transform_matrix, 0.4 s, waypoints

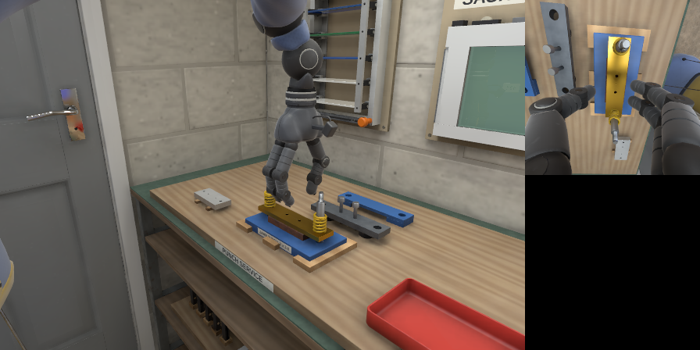R 733 72 891, -2 -1 -100, -94 -34 2, 57, tips 0 -40 177, 15 39 178, -15 39 178. Camera 450 -556 1170, 29 90 -34, 95 -32 -2
matrix: 0.342 -0.939 -0.018 0.733 -0.940 -0.342 -0.010 0.072 0.004 0.020 -1.000 0.891; gripper: 0.057; thumb: 0.000 -0.040 0.177; index: 0.015 0.039 0.178; middle: -0.015 0.039 0.178

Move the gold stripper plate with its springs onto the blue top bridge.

matrix: 0.343 -0.939 -0.026 0.721 -0.939 -0.343 -0.007 0.072 -0.002 0.027 -1.000 0.845; thumb: 0.000 -0.041 0.177
